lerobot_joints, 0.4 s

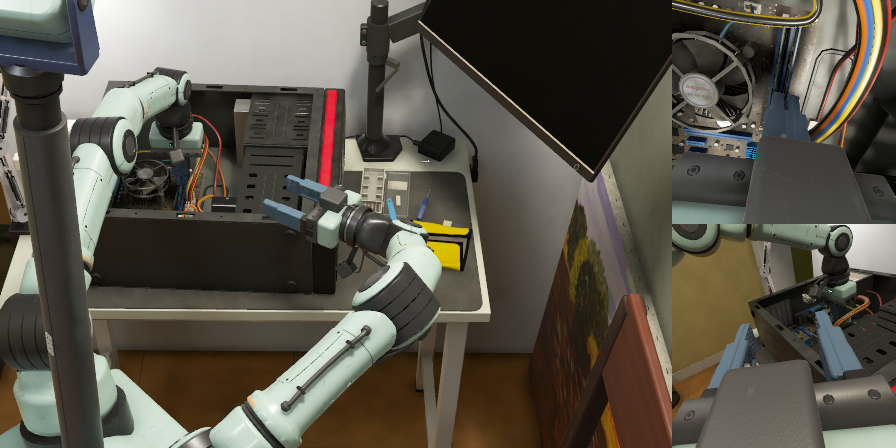R joints -1 59 23 78 57 65 -126, 427 176 282, -26 97 0, 97 26 0, 60. L joints 30 54 -6 44 -11 63 12, 482 530 84, 6 5 -100, 68 -74 1, 2. Torso joints 336. Camera -447 -811 1411, 53 52 -67, 71 -71 1
{"right_j1.pos": -0.7, "right_j2.pos": 58.7, "right_j3.pos": 22.9, "right_j4.pos": 78.1, "right_j5.pos": 57.4, "right_j6.pos": 65.5, "right_j7.pos": -125.9, "right_grip.pos": 64, "left_j1.pos": 30.4, "left_j2.pos": 54.2, "left_j3.pos": -5.9, "left_j4.pos": 44.1, "left_j5.pos": -10.5, "left_j6.pos": 62.9, "left_j7.pos": 11.6, "left_grip.pos": 2, "t1.pos": 336.0}

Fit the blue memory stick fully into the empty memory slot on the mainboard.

{"right_j1.pos": -0.7, "right_j2.pos": 58.7, "right_j3.pos": 22.9, "right_j4.pos": 78.1, "right_j5.pos": 57.4, "right_j6.pos": 65.5, "right_j7.pos": -125.9, "right_grip.pos": 64, "left_j1.pos": 30.6, "left_j2.pos": 55.2, "left_j3.pos": -6.0, "left_j4.pos": 44.3, "left_j5.pos": -10.5, "left_j6.pos": 61.6, "left_j7.pos": 11.6, "left_grip.pos": 0, "t1.pos": 336.0}
